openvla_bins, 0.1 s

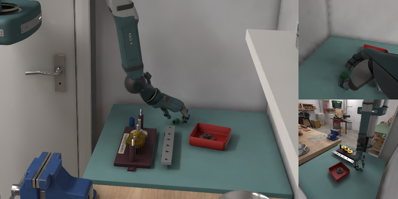R 100 66 1859, 18 59 79, 94 12 -31, 40, tips 15 19 125, 21 74 125, 4 74 126. Camera 775, 3 -93 -37

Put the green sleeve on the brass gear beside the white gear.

128 128 128 128 128 128 106 128 128 128 128 128 128 128 128 128
